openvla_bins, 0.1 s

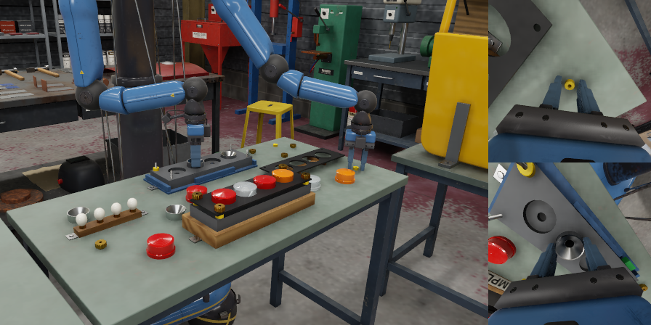R -154 -9 1340, -3 93 35, -15 -36 92, 52. L 385 12 1454, -4 94 35, 98 10 -18, 32. Base. Camera 525, 3 -94 -35

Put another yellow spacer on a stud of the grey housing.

128 130 129 128 128 128 125 128 128 128 129 127 128 32 128 128 128
